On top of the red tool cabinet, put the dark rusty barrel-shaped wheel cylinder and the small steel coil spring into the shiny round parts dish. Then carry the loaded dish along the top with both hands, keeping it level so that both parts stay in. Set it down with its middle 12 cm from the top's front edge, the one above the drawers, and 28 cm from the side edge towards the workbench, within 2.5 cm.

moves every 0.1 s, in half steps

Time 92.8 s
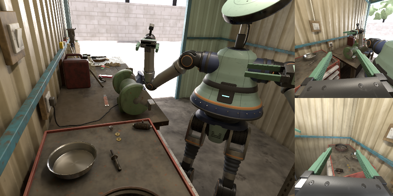C526 R503540463494506400400497506080e514608528 L592543405415506552551490585080e671603391

R500500500500500500497 L500500500500500500497
R499502494501498498500 L494500498503500499500
R499506487502496497497 L484502495505500496500
R497514472504490490500 L465504488511500493500
R493520455505484484497 L446506480518502490500
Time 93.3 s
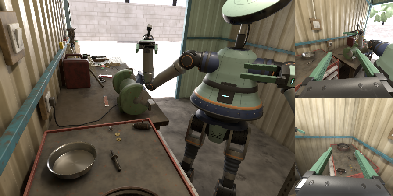C526 R503542460498508400400500502075e514607528 L588543404415506552551485585080e668602390

R489528439507480481500 L432510473525500487500
R488532429512480477497 L424514471530496483497
R487534423514482474500 L426518472529492480500
R485536422517484473497 L430524472528488482497
R485540422520488472500 L434530473528484482500
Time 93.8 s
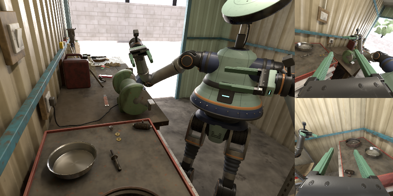C526 R499551438521519404405526485066e508601528 L566548395413506550542453578071e659599389

R484538424522494473497 L443532474526480481497
R483538426523498474500 L448534477525478483500
R484536428527502477497 L453536477522478483497
R484536435528506478500 L456538479522478483500e490508508
R484534443527510479497 L462538481522478483497e490510508
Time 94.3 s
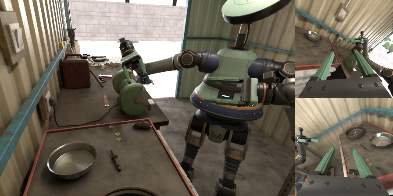C526 R495561420527535410413548493060e498584527 L554557389407510535520432571065e656600390

R484532450527512484500e473440478 L466538483520480484500
R484530454525514487497 L467538484519480486497
R484530454526516488500 L467540484519478486500
R484532454528516489497 L469542485519476486497
R484534454530518490500 L469546485519474486500
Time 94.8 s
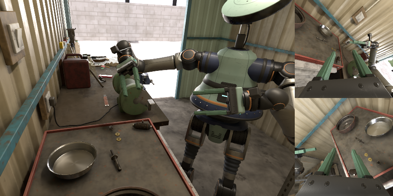C526 R490571406521556420422559520051e493576514 L543569385403520517493418556056e654603392

R485536457530520493497 L467550484521474485497
R484536462529522495500 L467552484521474485500
R482538465530522498497 L466554486521474485497
R481538467531522500500 L468554487520474487500
R481540467531524500497 L465556488522472488497
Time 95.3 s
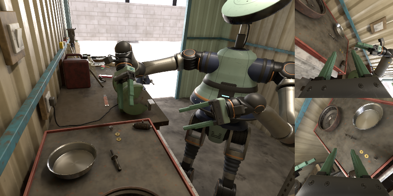C526 R485582395509577436431551552042e492575495 L534584380405531498470411534047e648606396

R481540469528524504500 L464556486523472491500
R480540476528522508497 L463558488523472491497
R479542477529522511500 L460562489523472491500
R476544478528522513497 L461558490520474494497
R477546481525522516500 L466548490517478496500
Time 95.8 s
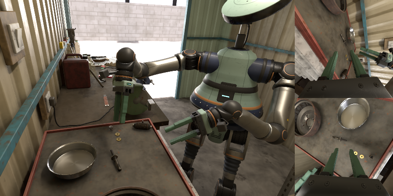C526 R480593389493590456441532574036e496571478 L524598377410539484459409508041e638610404

R476548482524520522497 L475536494511484498497
R475546487521518523500 L486520496507492500500
R478542491518516523497 L494508498503496499497
R481536493515512521500
R485526493511508516497 L500500500500500500500
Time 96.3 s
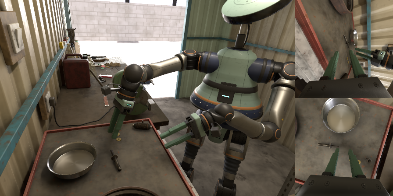C526 R473605386469593478451505587030e501571467 L521604376412542479458409499035e635611408

R490514496505504510500
R497506498502502504497
hold
R500500500500500500497
hold
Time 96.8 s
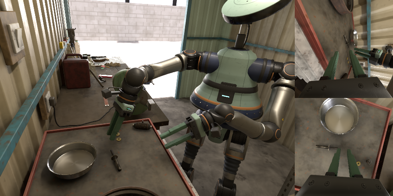C526 R472607385465592481453500588021e502571465 L521604376411542479458409498035e635611408

R500500500500500500497
hold
R502500501500498500497
hold
R500502500500500500497
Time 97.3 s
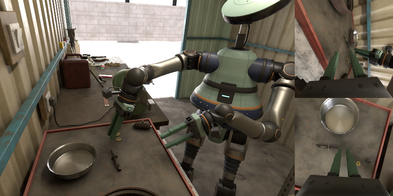C526 R472607385465592481452500588015e502571465 L521604376411542479458409498035e635611408

R496508500
R494516501
R492528502
R488538500
R489540498
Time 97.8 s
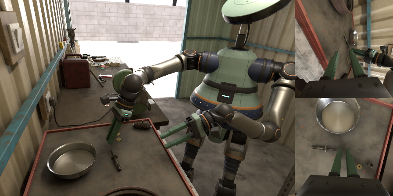C526 R470614385465592481452500588012e502573466 L521604376411542479458409498035e635611408

R494536494
R500524488
R505514484
R510506480
R513502475
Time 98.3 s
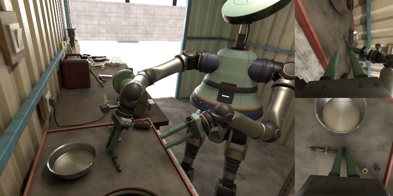C526 R471619382465592481452500588012e504575463 L521604376411542479458409498035e635611408

R515500472
R515500472
R513498475
R511498479
R507500485
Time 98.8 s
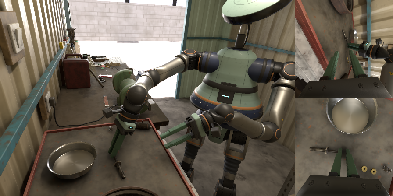C526 R475619375465592481452500588012e509573456 L521604376411542479458409498035e635611408

R504500490
R503500495
hold
hold
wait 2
R502492501
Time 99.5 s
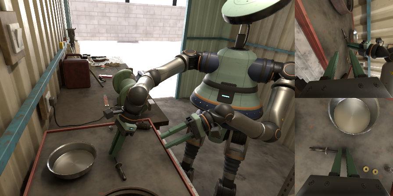C526 R475619374465592481452500588012e510573455 L521604376411542479458409498035e635611408

R503480502
R503464502
R501454503499498502500
R486454503497492505500
R468456501493486507500
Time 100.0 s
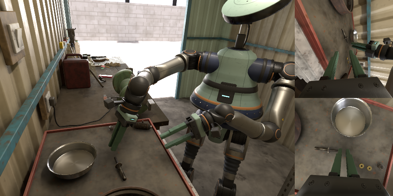C526 R475610374464591480451500587012e508569456 L521604376411542479458409498035e635611408

R447470497491480511500
R434480492490476512500
R433486491491476514500
R440488493491478514500
R460492496492484509500
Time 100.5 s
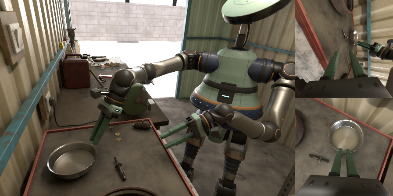C526 R459603373459584464433500574012e504567461 L521604376411542479458409498035e635611408

R473496497495490504500
R488498497
hold
R500500500499500502500
hold
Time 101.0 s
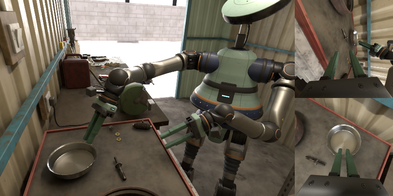C526 R455602373459582460430500571012e503567463 L521604376411542479458409498035e635611408

hold
R498508499
R498516496
R495530492
R492538490
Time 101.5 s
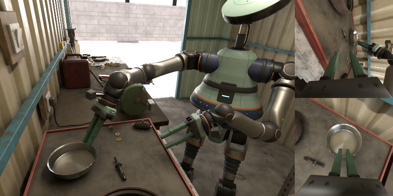C526 R454605372459582460430500571012e504569462 L521604376411542479458409498035e635611408

R492542490
R494536494
R499526502
R506514509
R513504517
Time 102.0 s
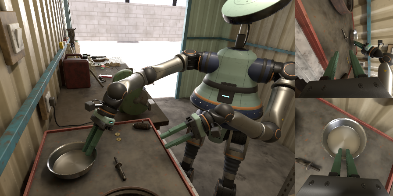C526 R453614371459582460430500571012e505572462 L521604376411542479458409498035e635611408

R519498522
R528500527
R536498532
R542498534
R547498534
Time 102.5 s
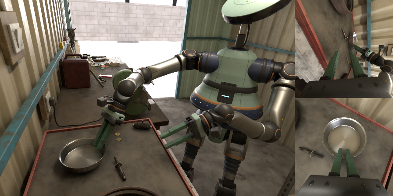C526 R462614379459582460430500571012e499576473 L521604376411542479458409498035e635611408

R541500536
R531498541
R519500545
R513500546501500498500
R519500541
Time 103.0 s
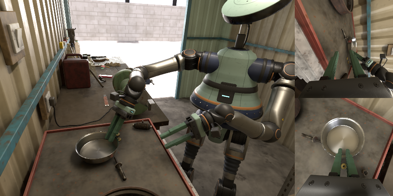C526 R470613390459582459430500571012e495577484 L521604376411542479458409498035e635611408

R531500534
R538498522
R541498514
R532500509
R520500506
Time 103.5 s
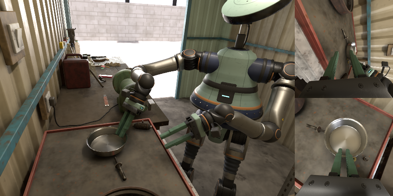C526 R479613396459582460430500571012e494578489 L521604376411542479458409498035e635611408

R509500501
hold
hold
hold
R503492502
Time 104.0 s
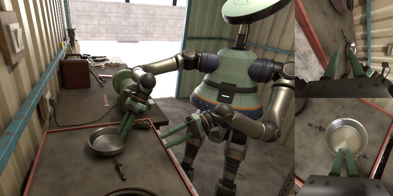C526 R480613396459582460430500571012e494578489 L521604376411542479458409498035e635611408

R505482503
R508468510500502500500
R512460515501506498540
R516464520500514496540
R521474523503520492540
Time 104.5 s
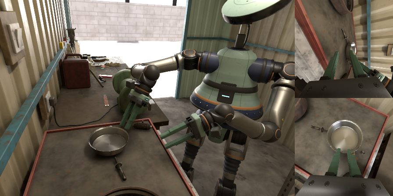C526 R484604400459583463435501576026e493575489 L521604376411542479458409498035e635611408

R525486528504526490538
R526496530504532490500
R525502532505534489500
R526502530505534489500
R527502532505534489500e502490485
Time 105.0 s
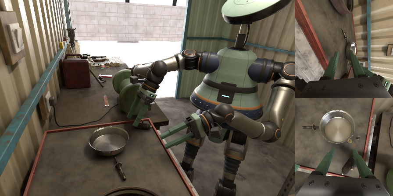C526 R491604408459589479461504592060e494575485 L521604376411542479458409498035e635611408

R527502532505534489500e498480492
R527502532505534489500e498480492
R527502532506534487500e499480490
R527502532506534487500e499484494
R527502532505534489500e500482493
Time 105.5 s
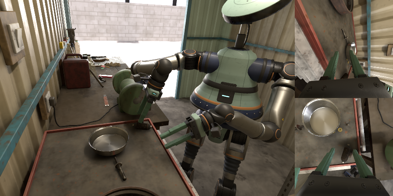C526 R498604417465593495492502600060e494570483 L521604376411542479458409498035e635611408

R526502526504530490500e497484501
R523502524504526490500e497482501
R515502517503518492500e498482499
R508500510502510497500e498490503
R504500505501506498500e499494502
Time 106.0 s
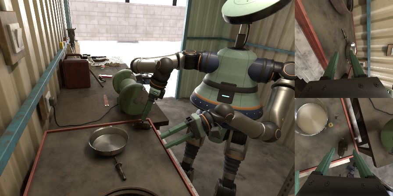C526 R503604422470595503510500600060e493566483 L521604376411542479458409498035e635611408

hold
hold
hold
R498506499
R499514497e499496502
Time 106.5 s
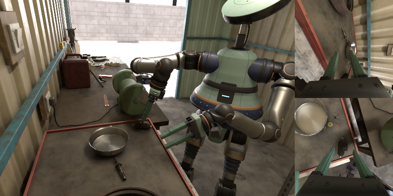C526 R503605422471596503511500599060e493566483 L521604376411542479458409498035e635611408

R498526496500502500500e499490502
R497536498500504500500e497494508
R494544498e497498508
R494546498500502500500e497502508
R496536500e500510504
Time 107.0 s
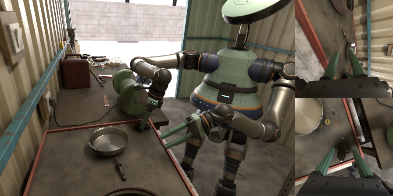C526 R502615421471596504513500599060e493565484 L521604376412542479458409498035e635611408

R497528501
R498518499
R500510500
hold
R500500500
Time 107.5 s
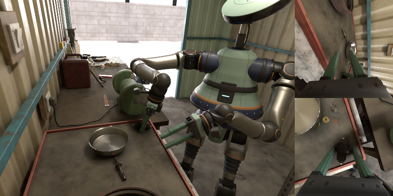C526 R501620421471596504513500599060e493567485 L521604376411542479458409498035e635611408

R500500500500500500460
R500500500500500500460
R500500500500500500460
R500498500500500500460
R500500500500500500490
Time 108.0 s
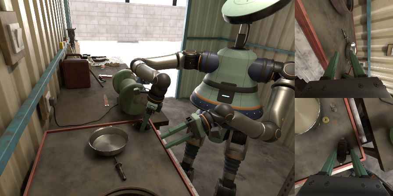C526 R501620421471596504513500599042e493567485 L521604376411542479458409498035e635611408

R500500500498500499490
R500500500498500499490
R500500500500500500500
hold
hold
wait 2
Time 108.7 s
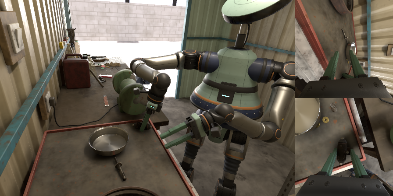C526 R501620421471596504513500599042e493567485 L521604376411542479458409498035e635611408

R500492500
R500480500
R499464497
R496452495500498500500e500470493
R486450484500494500500e500462493
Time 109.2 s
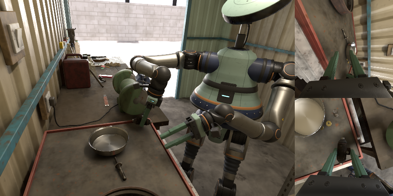C526 R501613421471596504513500599042e493563484 L521604376411542479458409498035e635611408

R474456470500490500500e502468485
R460470451500484500500
R449484439500478500500
R441490432499474502500
R439494428499474502500
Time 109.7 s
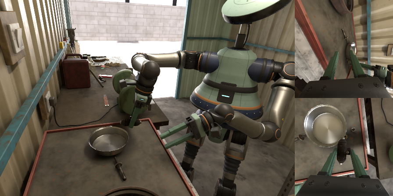C526 R489606407471596499496499600042e495558477 L521604376411542479458409498035e635611408

R438496426499474502500
R441498429499474502500 L500500500
R445496434499476502500
R451496443499478502500
R465496459497484501500
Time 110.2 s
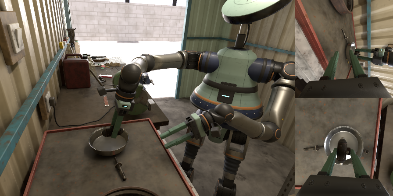C526 R473605388473596493472499596042e502557463 L521604376411542479458409498035e635611408

R478496474497492501500
R490496489499496502500
R499498497
hold
hold
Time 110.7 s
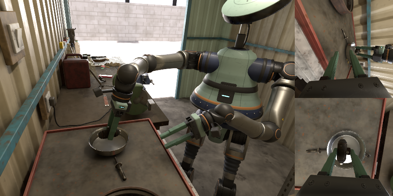C526 R471605386472596491469500595042e505556460 L521604376411542479458409498035e635611408

R500506504
R498514506
R496526510
R498534511
R499536509
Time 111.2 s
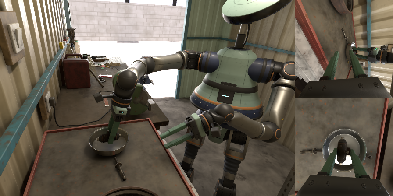C526 R471612388472596491470500595042e503559462 L521604376411542479458409498035e635611408

R500532507
R501520503
R500512500500500500514
R501504498
hold
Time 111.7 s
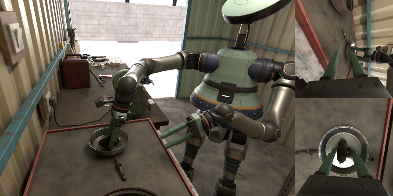C526 R470616388472596491470500595055e502561463 L521604376411542479458409498035e635611408

hold
hold
hold
R502492501
R502480501
R503464502
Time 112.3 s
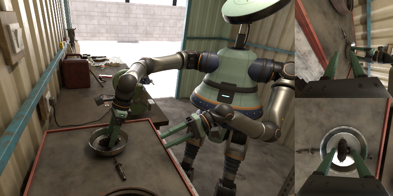C526 R471613388472596491470500595056e502561463 L521604376411542479458409498035e635611408

R506454506500496500484
R505456515500490500500
R501462524499486502500
R496480536499478502500
R494494543500470500500
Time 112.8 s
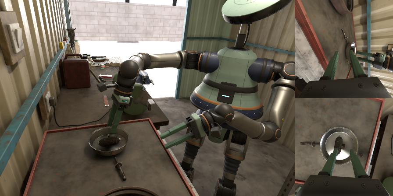C526 R471604394472595487459500591040e498557471 L521604376411542479458409498035e635611408

R493502548500466500500
R494504546497466501500
R493504548497468501500
R492504550500466500500
R493504548500466500500
